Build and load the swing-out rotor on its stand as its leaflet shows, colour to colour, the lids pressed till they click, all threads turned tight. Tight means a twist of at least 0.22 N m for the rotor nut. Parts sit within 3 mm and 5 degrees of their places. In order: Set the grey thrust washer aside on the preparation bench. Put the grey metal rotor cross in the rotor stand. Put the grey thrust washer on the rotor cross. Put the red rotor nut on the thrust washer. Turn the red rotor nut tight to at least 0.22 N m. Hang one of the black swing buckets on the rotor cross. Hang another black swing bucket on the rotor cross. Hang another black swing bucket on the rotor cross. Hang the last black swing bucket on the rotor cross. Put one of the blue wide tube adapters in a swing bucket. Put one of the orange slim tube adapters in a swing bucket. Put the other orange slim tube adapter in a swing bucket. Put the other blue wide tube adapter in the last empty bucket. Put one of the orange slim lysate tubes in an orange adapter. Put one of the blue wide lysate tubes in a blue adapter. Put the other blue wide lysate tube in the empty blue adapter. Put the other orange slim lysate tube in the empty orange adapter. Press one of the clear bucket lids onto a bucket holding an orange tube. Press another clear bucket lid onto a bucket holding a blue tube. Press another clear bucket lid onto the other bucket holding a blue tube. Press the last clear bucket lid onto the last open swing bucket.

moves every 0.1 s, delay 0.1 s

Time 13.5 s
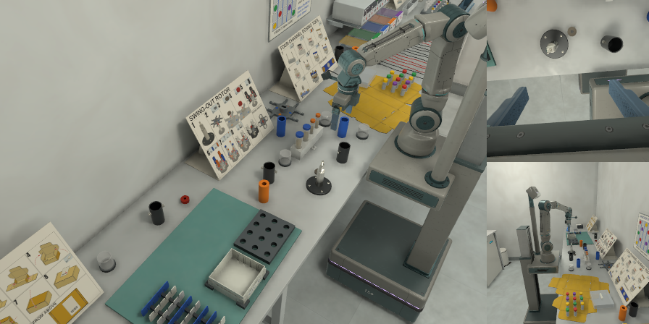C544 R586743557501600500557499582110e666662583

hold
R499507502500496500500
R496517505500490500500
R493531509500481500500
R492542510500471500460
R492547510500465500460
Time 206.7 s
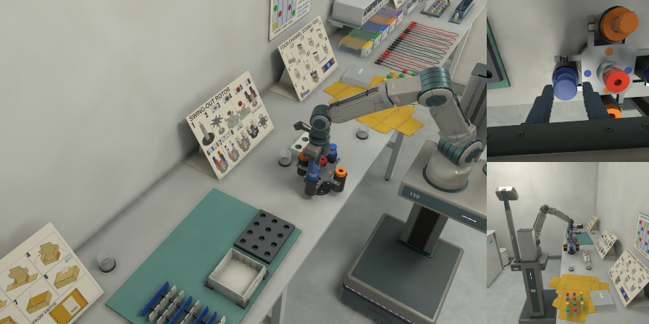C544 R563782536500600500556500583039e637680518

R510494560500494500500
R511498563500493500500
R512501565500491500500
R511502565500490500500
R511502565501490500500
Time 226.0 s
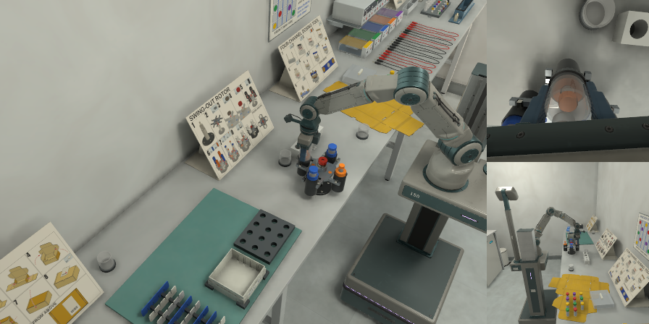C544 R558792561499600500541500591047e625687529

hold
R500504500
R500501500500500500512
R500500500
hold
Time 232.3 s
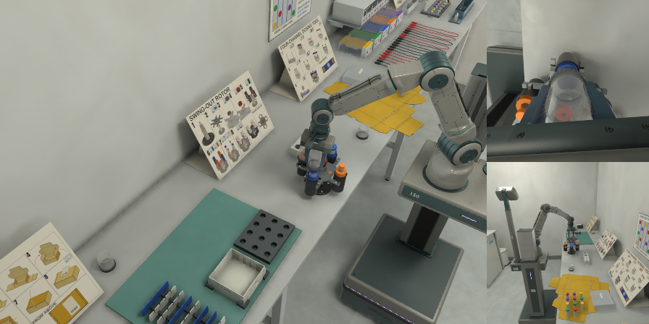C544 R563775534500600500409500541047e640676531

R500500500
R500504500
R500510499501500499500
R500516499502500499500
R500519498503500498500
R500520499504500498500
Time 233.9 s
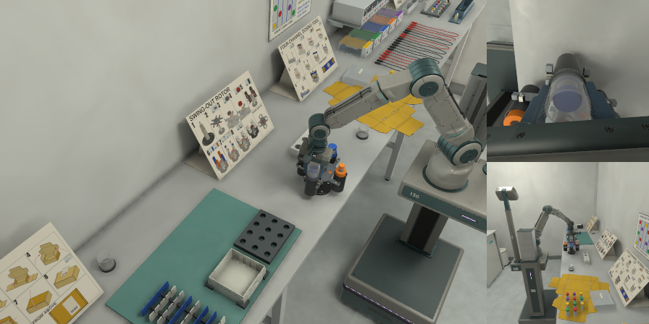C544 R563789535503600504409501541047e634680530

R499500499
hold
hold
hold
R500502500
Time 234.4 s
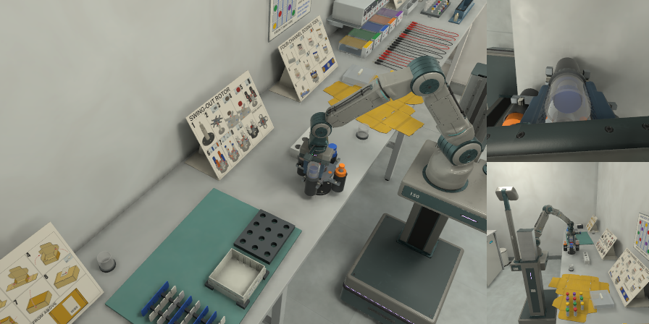C544 R563789534499600499409500541047e634679531

R500505500499500500500
R500507500
R500506500
R500506500
R500507500
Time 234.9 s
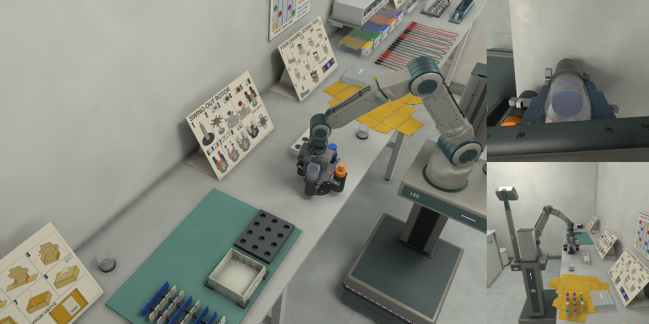C544 R563791534500600498409500541047e633680531

R500509500
R500510500
hold
hold
R500505500
R500502500500500500512
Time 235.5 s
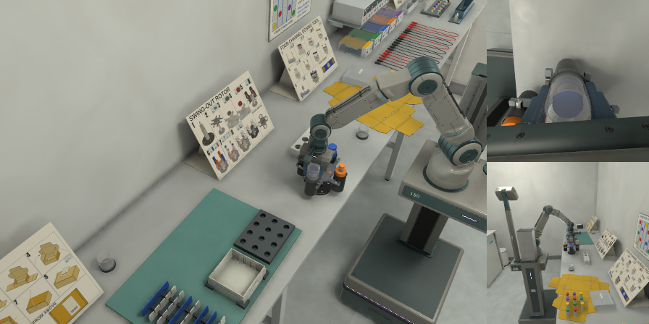C544 R563792534500600498409500541047e633680531

R500501500
hold
hold
R500497499
R500486499
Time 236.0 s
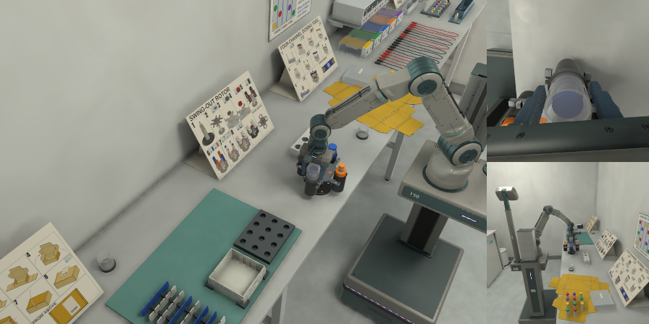C544 R563792534500600498409500541059e633680531

R501473501
R504462505
R509460512500502500511
R521473530501504500500
R533490547501506500500
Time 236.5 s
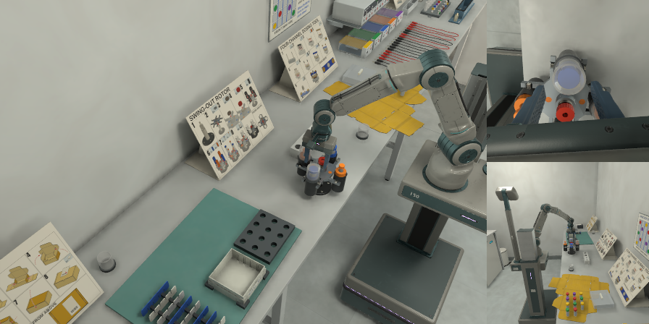C544 R564778536499600498409500542061e641675533

R540503555500507499500
R541509556500509499500
R541513555500510500500
R541514555500510500500
R541513555500510499500
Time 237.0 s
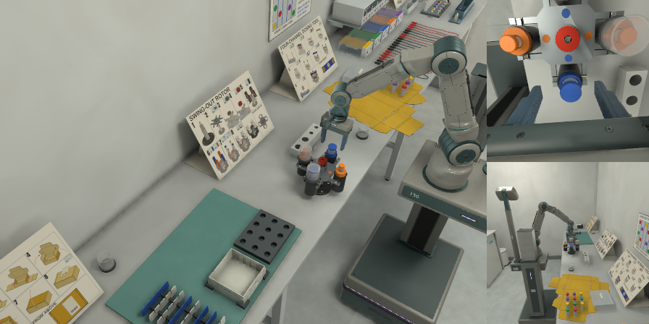C544 R585779566499600499417500556070e652669542

R540514555501511499500
R540514555501511500500
R540514554501511500500
R541513555501511499500
R540514555501511499500e493505520
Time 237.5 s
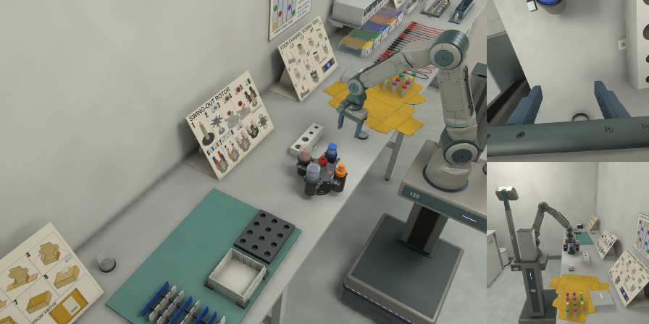C544 R606786594499600499429500571070e655668551

R540515554500510499500e491508523
R540517554500509500500e491510528
R539520553501508500500
R537524549501507500500
R527525536501505499500
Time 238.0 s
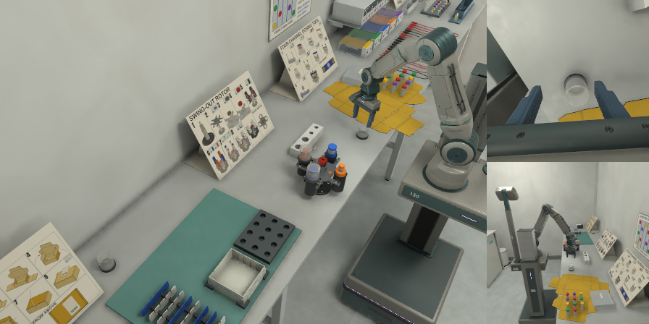C544 R626796622500600500442500582070e651673564

R516522521500503499500
R506513508
R502505503
hold
hold
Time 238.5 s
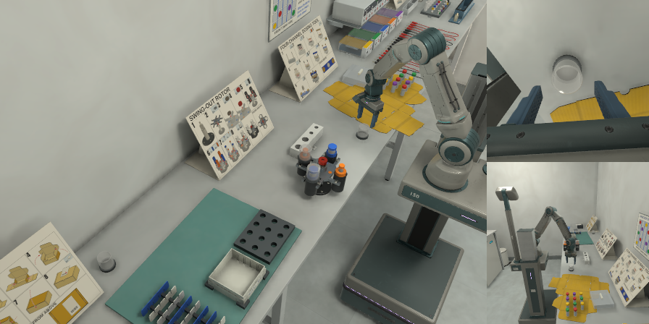C544 R632803630500600500445501584070e648678575

R498507498
R498515498
R498522498
R499524499
R500524499
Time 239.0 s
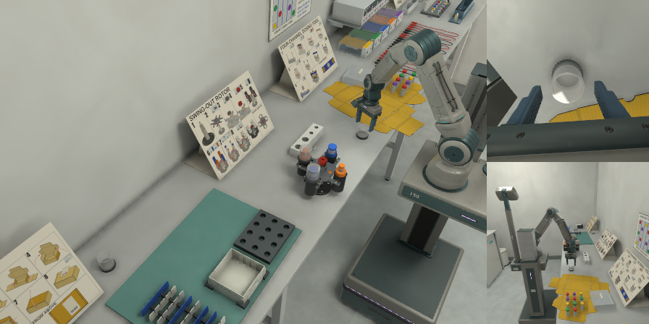C544 R631810630500600500445500584070e646681577

R500522500
R500517500
R500512500
R500507500
R500505500
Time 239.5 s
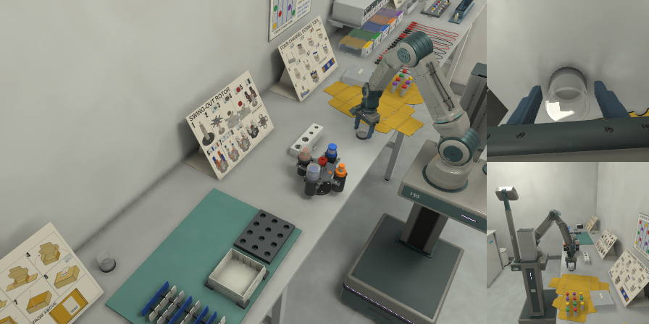C544 R631819630500600500445500584070e642686584

hold
hold
hold
R500500500500500500471
hold
hold
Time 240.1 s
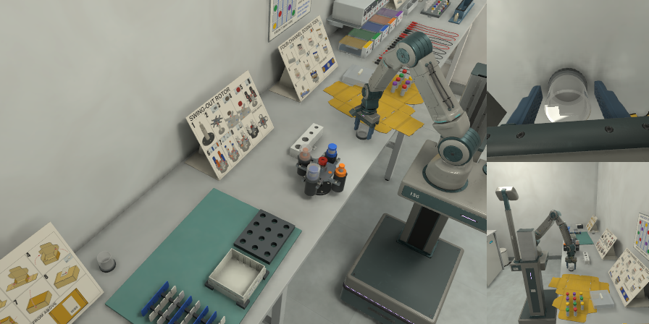C544 R631820630500600500445500584058e642687584

hold
hold
R500500499500500501492
hold
hold
hold
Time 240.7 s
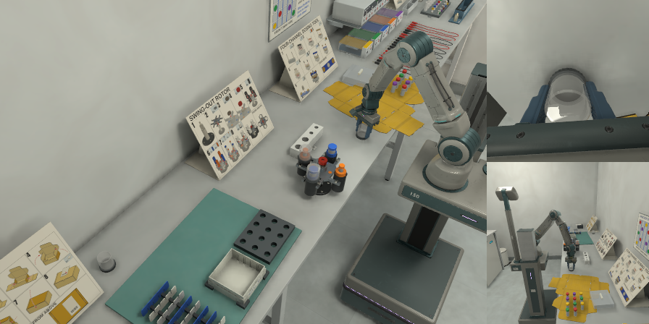C544 R631820629499600500445500584048e643686585

R499485498500504500500
R495470494500510500500
R486457482500521500500
R477454469500532500500
R472458463500539500500
